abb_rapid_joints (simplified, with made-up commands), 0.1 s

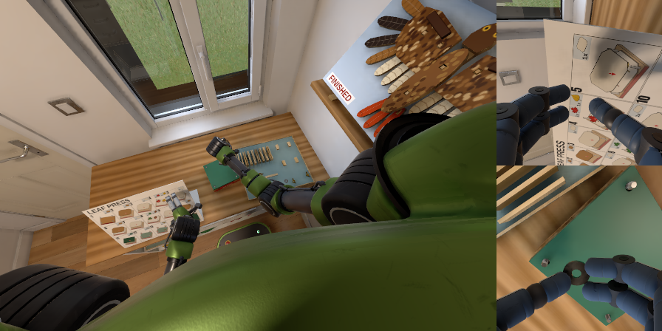R joints -25 14 76 -31 -70 -120, 554 -47 908, -6 3 -100, -87 49 7, 10, tips 0 -16 129, 12 13 131, -12 9 130. L joints -30 -39 133 -26 -79 47, 365 228 1050, 87 33 -37, -39 0 -92, 18, tips 0 18 146, 12 -17 146, -12 -17 147. Torso joints 787. Base. Head -20 64. Camera 90 -20 1771, 40 -14 -90, -34 -94 0
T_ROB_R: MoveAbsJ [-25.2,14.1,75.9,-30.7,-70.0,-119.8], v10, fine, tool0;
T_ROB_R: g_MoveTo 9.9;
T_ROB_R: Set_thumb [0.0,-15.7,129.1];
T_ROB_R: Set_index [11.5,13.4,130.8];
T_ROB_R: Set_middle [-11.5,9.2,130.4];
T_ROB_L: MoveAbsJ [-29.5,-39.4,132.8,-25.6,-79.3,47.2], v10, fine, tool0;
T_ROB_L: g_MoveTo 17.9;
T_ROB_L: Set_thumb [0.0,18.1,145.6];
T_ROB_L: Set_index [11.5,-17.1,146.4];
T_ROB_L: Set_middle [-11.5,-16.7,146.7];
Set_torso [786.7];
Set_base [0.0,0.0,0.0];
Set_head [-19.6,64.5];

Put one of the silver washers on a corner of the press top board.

T_ROB_R: MoveAbsJ [-32.4,19.2,66.0,-33.6,-59.1,-121.0], v400, fine, tool0;
T_ROB_R: g_MoveTo 0.0;
T_ROB_R: Set_thumb [0.0,-11.9,127.1];
T_ROB_R: Set_index [11.5,9.4,127.9];
T_ROB_R: Set_middle [-11.5,8.3,130.0];
T_ROB_L: MoveAbsJ [-29.5,-39.4,132.8,-25.6,-79.3,47.0], v10, fine, tool0;
T_ROB_L: g_MoveTo 17.7;
T_ROB_L: Set_thumb [0.0,17.4,145.1];
T_ROB_L: Set_index [11.5,-16.5,146.3];
T_ROB_L: Set_middle [-11.5,-16.9,146.7];
Set_base [-0.1,0.0,0.0];
